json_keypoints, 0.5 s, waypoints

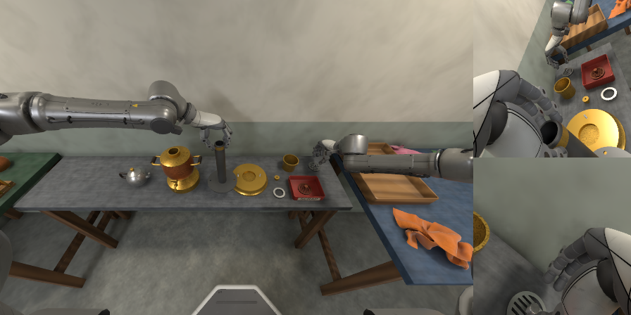R 724 -421 69, 6 0 -100, 99 10 6, 34, tips 14 25 134, 25 76 136, 6 76 136, -11 76 131. L 585 67 282, 3 -9 -100, -37 92 -10, 29, tips 16 -33 132, 28 -76 134, 5 -79 134, -12 -85 131. Base. Head 0 46. Camera 138 -1 685, 69 0 -72, 0 -100 0
{"right": {"points": [717.0, -421.2, 188.3, 697.3, -423.4, 66.9, 751.4, -418.0, 70.2], "thumb": [14.4, 25.3, 134.0], "index": [24.9, 76.0, 135.5], "middle": [6.2, 75.8, 135.8], "ring": [-11.3, 76.3, 130.9]}, "left": {"points": [580.7, 78.6, 401.8, 575.7, 89.8, 279.9, 593.7, 44.9, 284.8], "thumb": [15.8, -32.9, 132.4], "index": [27.5, -76.1, 134.5], "middle": [5.2, -79.1, 134.3], "ring": [-11.5, -85.2, 131.1]}, "base": [0.0, 0.0, 0.000], "head": [0.000, 0.800]}

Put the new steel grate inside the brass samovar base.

{"right": {"points": [716.6, -422.2, 147.4, 697.2, -424.4, 26.0, 750.8, -419.0, 29.3], "thumb": [14.6, 25.3, 134.0], "middle": [6.2, 75.9, 135.8], "ring": [-11.2, 76.4, 130.8]}, "left": {"points": [580.1, 78.6, 403.8, 578.0, 83.0, 282.7, 590.6, 51.5, 286.2], "thumb": [20.6, -56.1, 123.2], "index": [24.8, -66.3, 132.6], "middle": [5.4, -68.8, 130.9], "ring": [-11.5, -85.4, 131.1]}}
